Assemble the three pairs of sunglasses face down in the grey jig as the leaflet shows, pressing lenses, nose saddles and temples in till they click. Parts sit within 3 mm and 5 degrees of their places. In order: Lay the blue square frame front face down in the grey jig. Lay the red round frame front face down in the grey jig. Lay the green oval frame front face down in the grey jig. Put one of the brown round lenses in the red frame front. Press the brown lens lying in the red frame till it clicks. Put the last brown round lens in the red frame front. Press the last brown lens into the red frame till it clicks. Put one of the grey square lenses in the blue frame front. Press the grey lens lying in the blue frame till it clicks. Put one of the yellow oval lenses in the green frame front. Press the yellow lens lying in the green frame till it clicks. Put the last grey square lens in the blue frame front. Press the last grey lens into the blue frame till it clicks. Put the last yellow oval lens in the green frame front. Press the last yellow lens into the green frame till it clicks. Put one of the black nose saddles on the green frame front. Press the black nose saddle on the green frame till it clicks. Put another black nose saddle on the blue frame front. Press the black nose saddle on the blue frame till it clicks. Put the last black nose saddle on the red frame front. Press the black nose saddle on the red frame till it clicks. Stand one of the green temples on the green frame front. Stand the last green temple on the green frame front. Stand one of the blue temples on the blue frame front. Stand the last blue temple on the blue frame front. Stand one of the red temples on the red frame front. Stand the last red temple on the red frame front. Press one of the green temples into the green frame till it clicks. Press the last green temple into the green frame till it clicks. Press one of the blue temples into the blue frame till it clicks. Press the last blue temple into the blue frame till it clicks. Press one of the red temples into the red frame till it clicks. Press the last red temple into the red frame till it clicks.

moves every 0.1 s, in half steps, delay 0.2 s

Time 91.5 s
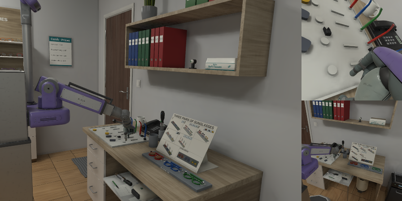C509 R457642680500600500517500598023t515518622i515576623m506536587r491531578l481532570e433582645

R410500591502466500500
R410500591502466502500
R410500589502468502500
R415500584502470500500
R432500569502474500500
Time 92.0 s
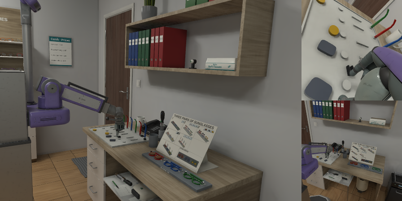C509 R435643702500600500489500599023t515518622i515576623m506536587r491531578l481532570e422583664

R453500548502480502500
R475498526
hold
hold
R500500498500500500500
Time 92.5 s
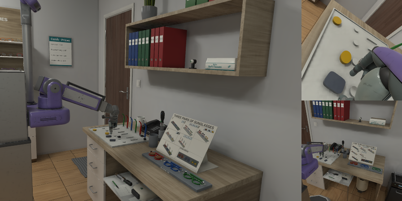C509 R423643715500600500473500596023t515518622i515577623m506536587r491531578l481532570e417583674

hold
hold
R488514498
R480530496
R478540496500500498500
R486538497
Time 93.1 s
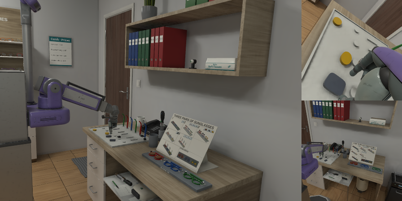C509 R421645715500600500473500596023t515518622i515577623m506536587r491531578l481532570e415585674

R492524499
hold
R500500498
hold
hold
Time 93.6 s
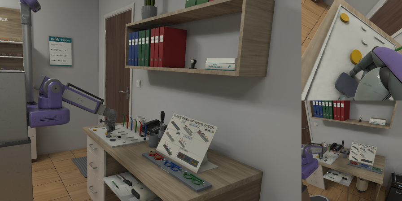C509 R419651715500600500473500596023t515518622i515577623m506536587r491531578l481532570e413590674

hold
hold
R501498496
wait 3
Rt500503500i500496500
Rt500505500i500495500
Ri500495500
Rt500504500i500494500
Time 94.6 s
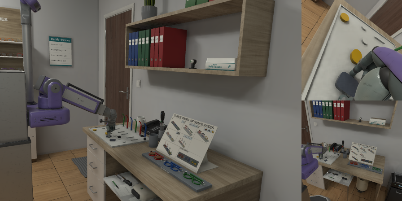C509 R419651715500600500473500596019t515521622i515574623m506536587r491531578l481532570e413590673

Ri500494500
Rt500501500i500497500
Rt500506499i501493499m500499497r500500498l501500498
Rt500509498i501491499m500498496r500499496l502499496
Rm500498496r500499496
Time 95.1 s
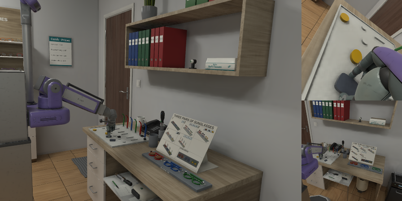C509 R419651715500600500473500596015t515522622i515570623m506536586r491531578l482532570e413590673

Rt501511498i501490499m500498496r500499496l502500496
Rm500498496r500499496l502500496
Rm500499496r500499496l501500496
Rt501510498m500499496r500499496l501499496
R500496498m500499496r500499496l500499496
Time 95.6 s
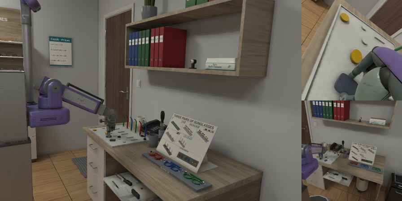C509 R419651715500600500473500596013t515523622i515569623m506533580r492529572l484531563e413590673

R503482496m500499496r500499496
R505466495m500499496r500499496l500500498
R513462486500504500500m500499496r500500496l501501499
R521468473500508500500
R544472447500514500500m500500497r500500497l500501499
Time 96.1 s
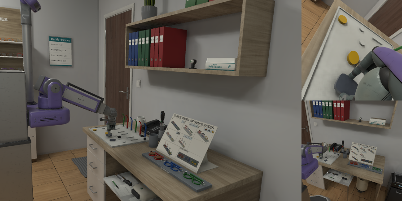C509 R420646714500600500474500597013t515522622i515568623m507532574r492528567l483530558e414585672

R565472424500520500500
R577476411500524500500
R578480407500526500500m500501498r500501498
R580488405498526500500
R580492405498526500500
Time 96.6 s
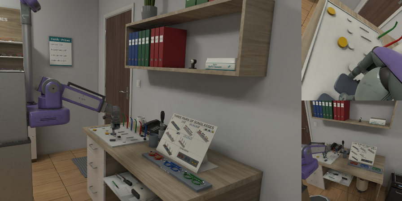C509 R435640697500600501490499600013t515522622i515568623m507532571r492528565l483531556e422581657

R582496405498526500500
R582498407498526500500
R582498407498526500500
R580498407498526498500
R580498405498526498500
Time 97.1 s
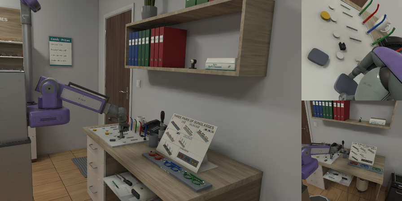C509 R454639674499600500512500599013t515522622i515568623m507533570r492529564l483531556e433580639

R580498405498526500500
R582498405498526500500
R582498407498526500500
R582498407498526500500
R580498407498526500500
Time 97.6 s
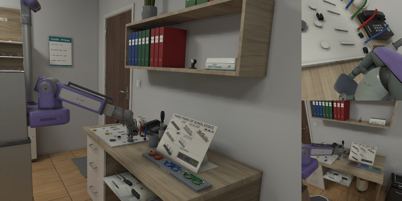C509 R474639652500600500533500594013t515522622i515568623m507533570r492529564l483531556e445580621

R580498407498526498500
R580498407498526498500
R580498407498526500500
R582498407498526500500
R582498407498526500500
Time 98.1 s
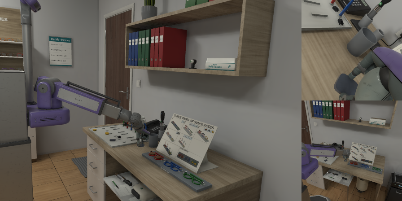C509 R493638629499600500552500585013t515522622i515568623m507533570r492529564l483531556e458580604

R582498407498526498500
R580498407498526498500
R580498407498526500500
R582504407498526500500
R582508409498526500500t502511497i501492499
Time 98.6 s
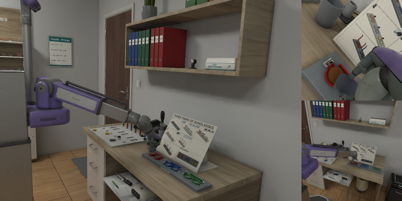C509 R513638607499600500570501572013t515522622i515568623m507533570r492529564l483531556e473581588

R579516411498526498500
R575520414498524498500
R559522432498520498500
R542518451498514500500
R520510477500508500500
